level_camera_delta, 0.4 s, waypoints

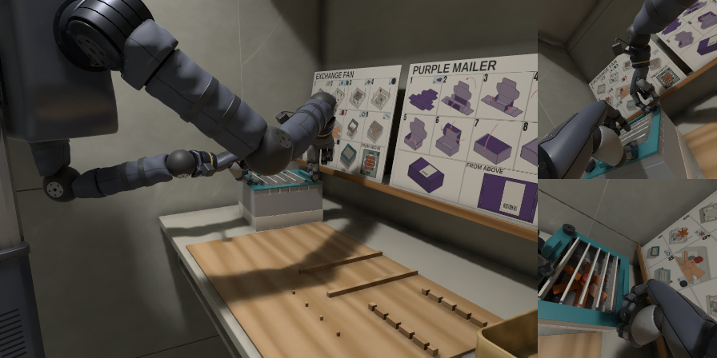R 122 250 1152, 1 100 -1, 5 1 100, 27, tips 14 26 124, 24 68 126, 6 68 125, -10 39 61, -22 39 56. L -36 244 1132, 63 69 36, -59 73 -35, 11, tips 15 -28 123, 15 -66 125, 6 -44 74, -10 -40 66, -21 -40 59. Base. Camera 1189, -1 22 98, 100 3 0

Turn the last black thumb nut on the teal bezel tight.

R501500502501431501489t501505500i500494500m500495500r500501505l501501503 L499509501500500501520t499519502i500500500m500500500r500500500l500500500 B500500500
